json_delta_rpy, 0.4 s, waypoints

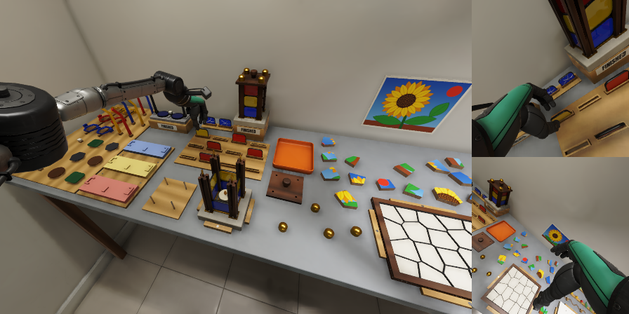R 408 -364 418, 1 0 -100, 100 -1 1, 96, tips 15 -12 123, 21 106 124, 4 106 125, -13 107 122, -28 104 102. L 746 250 69, 0 0 -100, -99 14 0, 27, tips 15 -26 125, 24 -68 125, 6 -68 125, -10 -40 66, -21 -39 59. Base. Head 9 33. Camera 162 13 461, 72 13 -68, 15 -99 -3

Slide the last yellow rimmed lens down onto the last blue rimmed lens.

{"right": {"position": {"x": 0.1, "y": 0.1, "z": -0.1}}, "left": {"position": {"x": 1.0, "y": -1.4, "z": -9.6}, "rotation": {"roll": 0.1, "pitch": -0.4, "yaw": 0.0}, "grip": 0.17, "thumb": {"thumb_x": 0.0, "thumb_y": -7.0, "thumb_z": 0.0}, "index": {"index_x": 0.0, "index_y": 5.0, "index_z": 0.0}, "middle": {"middle_x": 0.0, "middle_y": 5.0, "middle_z": 0.0}, "ring": {"ring_x": -0.1, "ring_y": -0.3, "ring_z": -0.4}, "little": {"little_x": 0.6, "little_y": -0.1, "little_z": -0.3}}, "base": {"forward": 0.1, "left": 0.1, "turn_left": 0.0}}
